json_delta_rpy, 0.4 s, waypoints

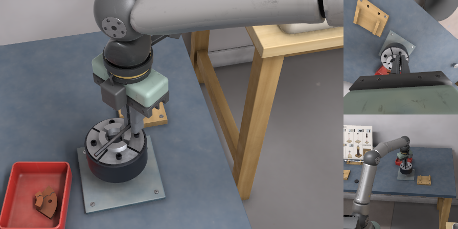R 571 -246 145, 0 1 -100, -58 81 1, 4. Camera 638 256 768, -16 -62 -77, -97 24 1

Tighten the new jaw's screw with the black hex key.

{"arm": {"position": {"x": -4.4, "y": 1.5, "z": -0.6}, "rotation": {"roll": -0.2, "pitch": 0.5, "yaw": 52.1}, "grip": 0.00}}
